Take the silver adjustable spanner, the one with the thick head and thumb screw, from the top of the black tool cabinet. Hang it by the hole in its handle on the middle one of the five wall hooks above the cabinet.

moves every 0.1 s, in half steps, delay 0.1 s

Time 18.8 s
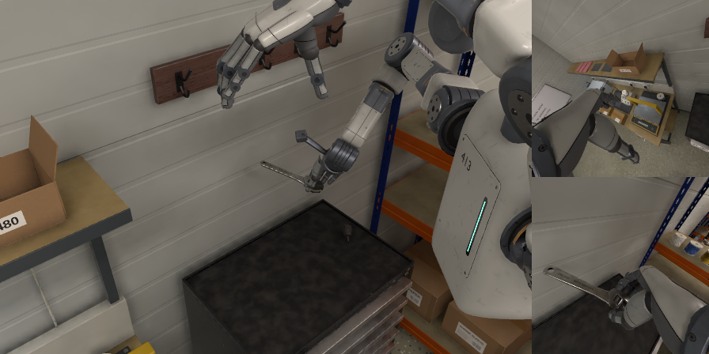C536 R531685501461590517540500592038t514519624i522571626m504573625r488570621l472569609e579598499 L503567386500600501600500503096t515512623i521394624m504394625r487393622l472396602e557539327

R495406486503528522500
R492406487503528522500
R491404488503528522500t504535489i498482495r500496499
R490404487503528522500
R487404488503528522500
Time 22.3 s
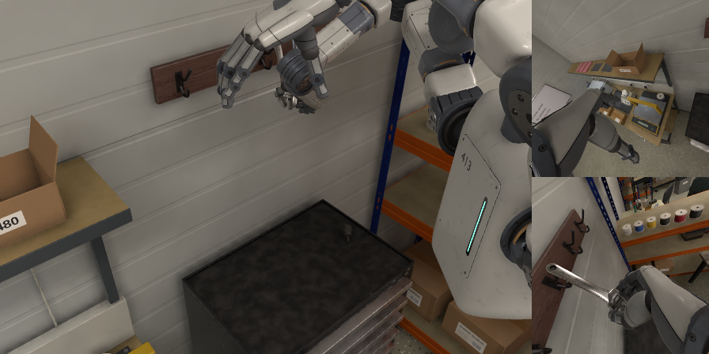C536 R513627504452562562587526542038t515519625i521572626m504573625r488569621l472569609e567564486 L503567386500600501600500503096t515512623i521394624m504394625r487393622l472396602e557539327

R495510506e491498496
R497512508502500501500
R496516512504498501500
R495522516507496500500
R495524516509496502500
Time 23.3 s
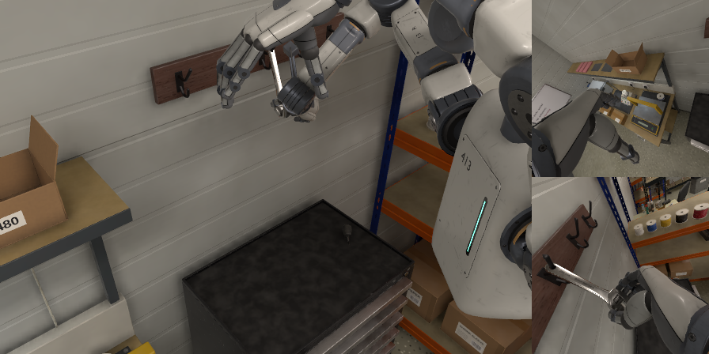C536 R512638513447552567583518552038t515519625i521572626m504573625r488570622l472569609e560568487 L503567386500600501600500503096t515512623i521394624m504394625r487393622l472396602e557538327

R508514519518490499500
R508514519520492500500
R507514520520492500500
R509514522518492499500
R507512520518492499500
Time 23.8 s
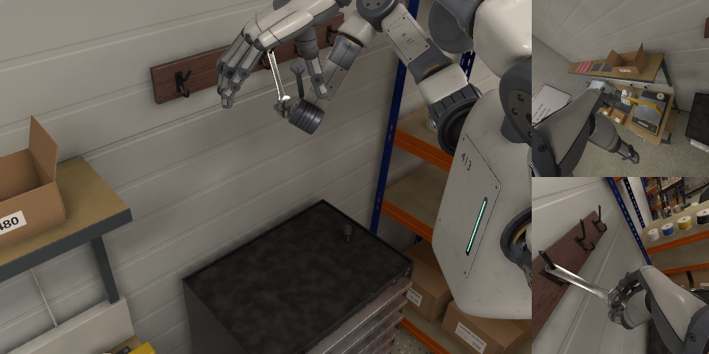C536 R513641519441541570578508562038t515519625i521572626m504573625r488570621l472569609e556571486 L503567386500600501600500503096t515512623i521394624m504394625r487393622l472396602e557538327

R507510518516492499500
R504504511510496500500
hold
hold
hold
hold
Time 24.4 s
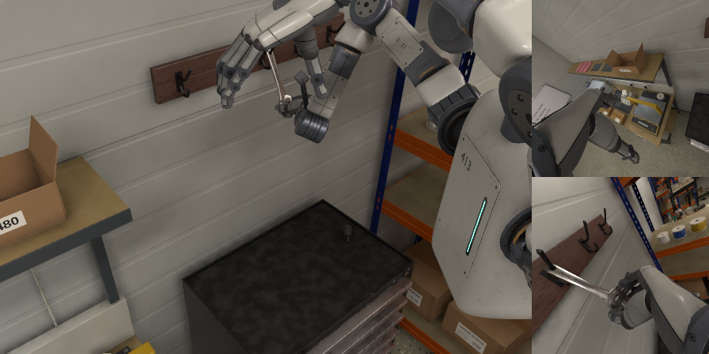C536 R514642521439535571576502565038t515519625i521572626m504573625r488569621l472569609e555573487 L503567386500600501600500503096t515512623i521394624m504394625r487393622l472396602e557538327

R501500498t502527493i499486496m500492498r500497500
Rt501509498i500495499m500497499r500499500
Rt500499500i500501500m500501500r500501500l500501500
Rt500497500i500503500m500503500r500503500l500504500
Rt500496500i500505500m500505500r500506500l500506500
Rt500492500i500509500m500510500r500511500l500513500
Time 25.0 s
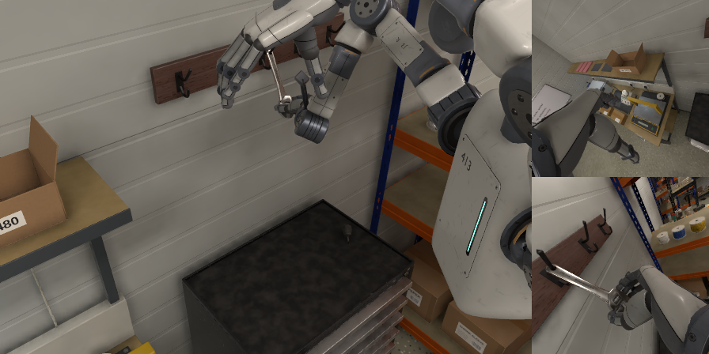C536 R514642521439535571576502565045t515516625i521575626m504576625r488573622l472572610e555573487 L503567386500600501600500503096t515512623i521394624m504394625r487393622l472396602e557538327

Rt500495500i500506500m500506500r500509500l500511500
Rt500498500m500502500
R501500498t500497500i500505500m500503500r500506500l500507500
R507500490t500493500i500509500m500508500r500509500l501507499
R516500482l501505499
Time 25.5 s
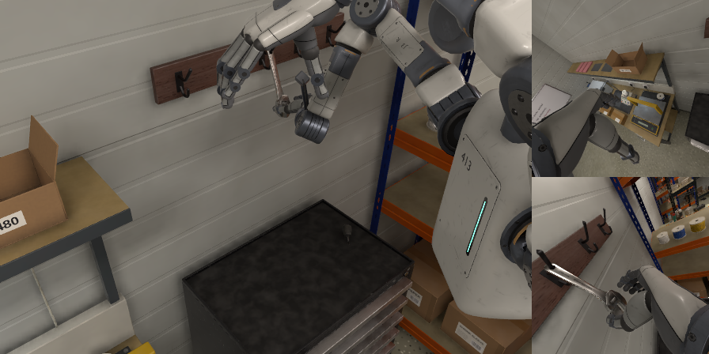C536 R515642520439535571576502565062t515508625i521585626m504585625r488586622l472589609e555573486 L503567386500600501600500503096t515512623i521394624m504394625r487393622l472396602e557538327

R525502471l500503499
R533506463
R537514458e478502489
R537520455e465506483
R531520459e462510481
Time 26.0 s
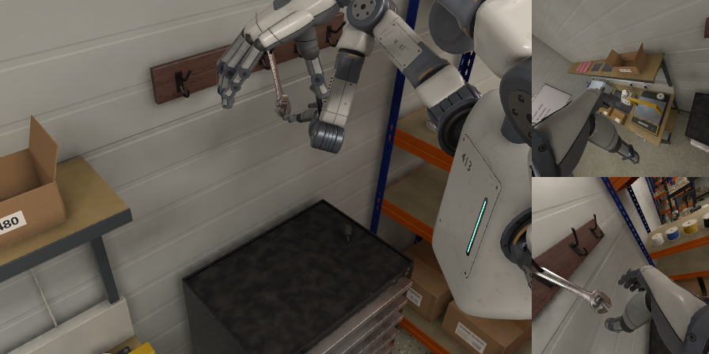C536 R524645510439535571576502565071t515504625i521590626m503590625r488590622l472591608e551574485 L503567386500600501600500503096t515512623i521394624m504394625r487393622l472396602e557539327

R527518468e467510485
R523516477e474512488
R516510482
R508506489
R502502497
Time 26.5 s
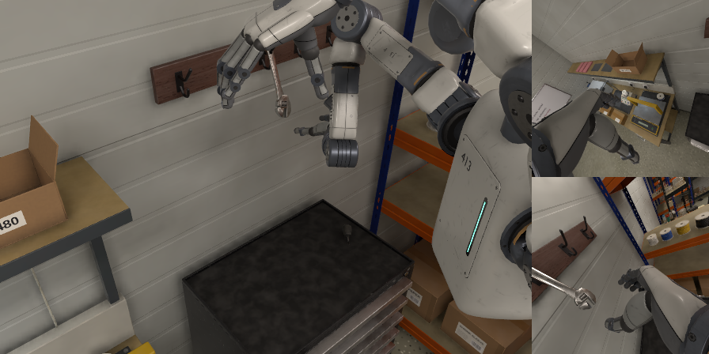C536 R529649504439535571576502564071t515504625i521590626m503590625r488590622l472592608e545577482 L503567386500600501600500503096t515512623i521394624m504394625r487393622l472396602e557539327

hold
hold
hold
hold
hold
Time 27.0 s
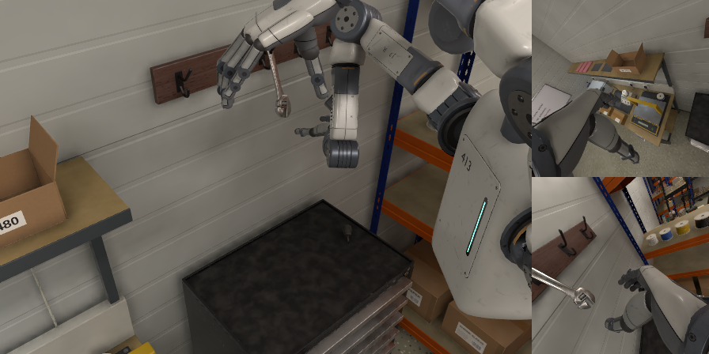C536 R529649504439535571576502564071t515504625i521590626m503590625r488590622l472592608e545577482 L503567386500600501600500503096t515512623i521394624m504394625r487393622l472396602e557539327

hold
hold
hold
hold
hold
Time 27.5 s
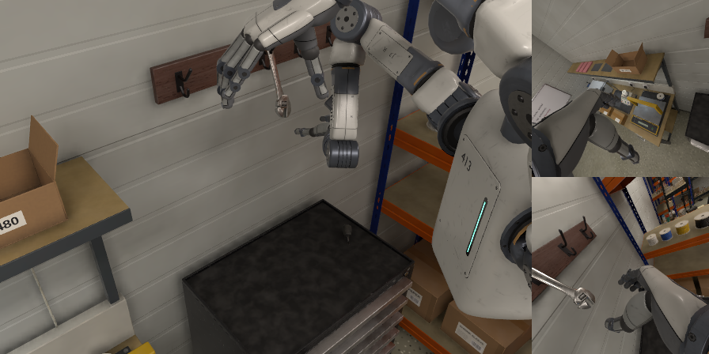C536 R529649504439535571576502564071t515504625i521590626m503590625r488590622l472592608e545577482 L503567386500600501600500503096t515512623i521394624m504394625r487393622l472396602e557539327

done
